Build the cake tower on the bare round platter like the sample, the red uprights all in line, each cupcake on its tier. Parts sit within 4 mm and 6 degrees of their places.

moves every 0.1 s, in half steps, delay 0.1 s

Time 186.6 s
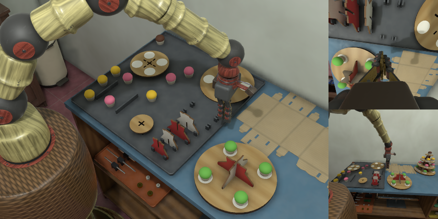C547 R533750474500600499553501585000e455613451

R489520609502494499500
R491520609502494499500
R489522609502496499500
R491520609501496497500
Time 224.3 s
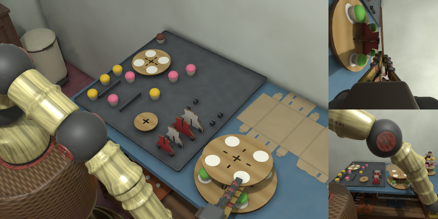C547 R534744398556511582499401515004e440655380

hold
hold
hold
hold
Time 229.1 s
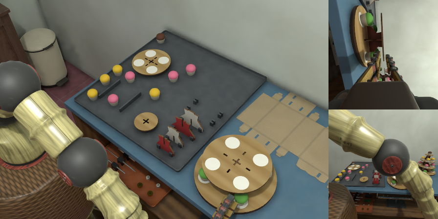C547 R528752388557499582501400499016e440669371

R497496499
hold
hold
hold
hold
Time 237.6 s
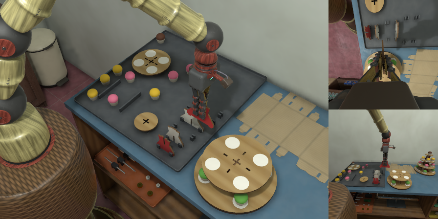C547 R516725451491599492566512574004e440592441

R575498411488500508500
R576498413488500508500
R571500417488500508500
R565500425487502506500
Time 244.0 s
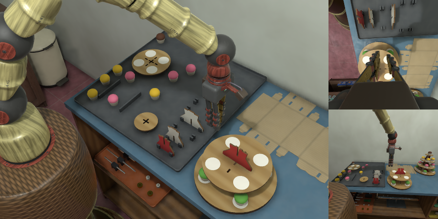C547 R520728451500600500567500575022e439592438

R441528594
R441528594501498502500
R441528594
R440528592
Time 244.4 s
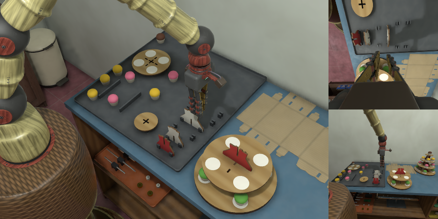C547 R509735471500600499566501575022e436592448

R445532582
R455532568
R472532541
R487528517
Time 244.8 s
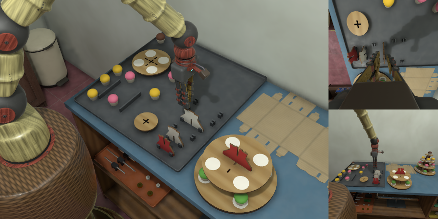C547 R499742485500600499566501575022e435594456

R497516503
R499504498
hold
hold
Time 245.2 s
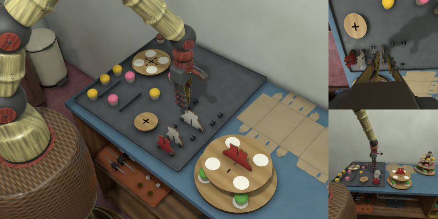C547 R499745485500600500566500575022e436595456

R498506501
R498518501
R497536499500498500500
R497548499
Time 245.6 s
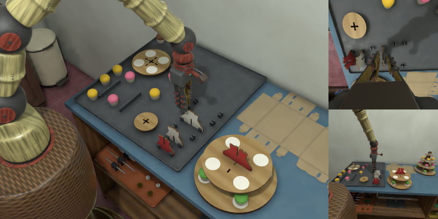C547 R499749485500600500566500575022e439597457

R497558499501498497500
R497556499
R497540499
R496526499
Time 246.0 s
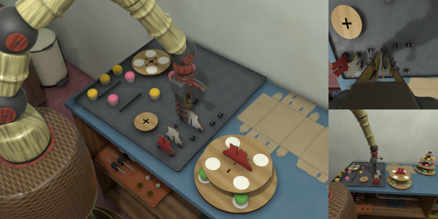C547 R499760485500600500565500576022e444604459

Re522508509
R496502499
hold
R497498499500500500478
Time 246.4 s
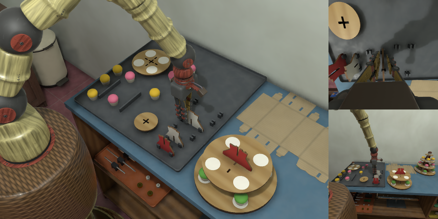C547 R499762485501600500565499576022e445605460

hold
hold
hold
hold
hold
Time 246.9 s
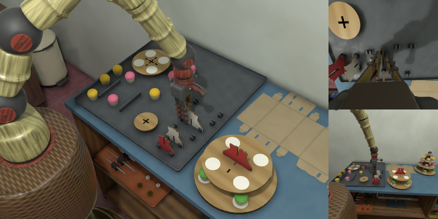C547 R499762485500600500565499576011e445605460

hold
hold
hold
hold
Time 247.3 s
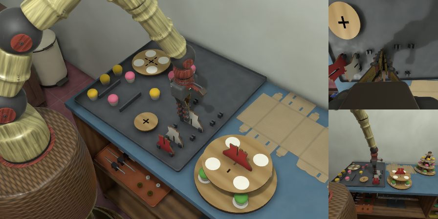C547 R499762485500600500565499576004e445605460

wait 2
R498482501
R498468501
R497452499500500500500
R497442499
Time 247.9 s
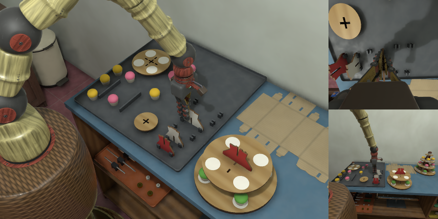C547 R499758485500600500565500576004e443602459

R499426496500504500500
R505416490498508501500
R516420473499520503500
R528432459501532502500
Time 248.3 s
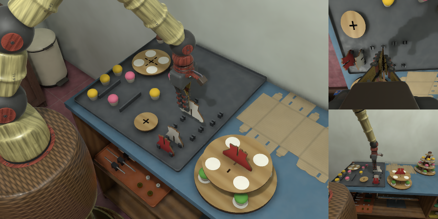C547 R500744483500600500568500573004e436593455

R536448452500538500500
R536458450500540500500
R536464450498540501500
R534464450500540500500
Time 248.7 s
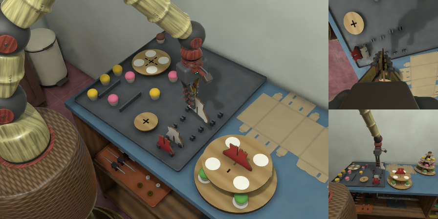C547 R508734474500600501585500552004e436591448

R534464450499540498500
R534462450499540498500
R534462450498540501500
R534464450498540501500
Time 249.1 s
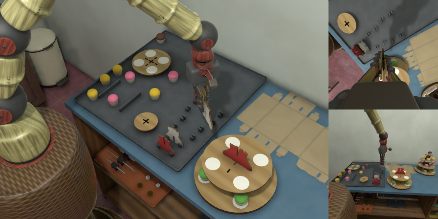C547 R515727463500600501597500526004e436590443

R534466450498540501500
R536464450499540498500
R534462450499540498500
R534462450500540500500
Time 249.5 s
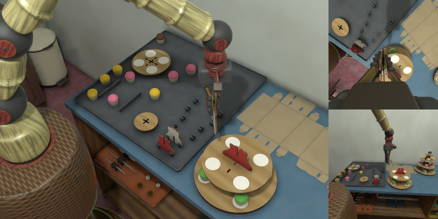C547 R524720453500600501600500497004e438590438

R534462450500540500500
R536464452500540500500
R534464450499540498500
R534464450497540499500
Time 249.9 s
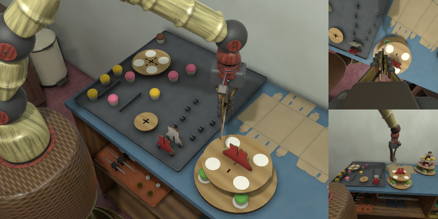C547 R531713443500600501595501469004e440591433

R534462450497540499500
R535464452500540500500
R531470454500536500500
R526482459500532500500
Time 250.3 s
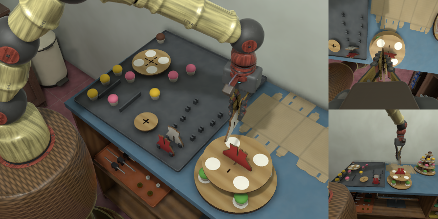C547 R539706433500600501582500443004e443592429

R516500473499520498500
R505518490499510498500
R497516499
hold
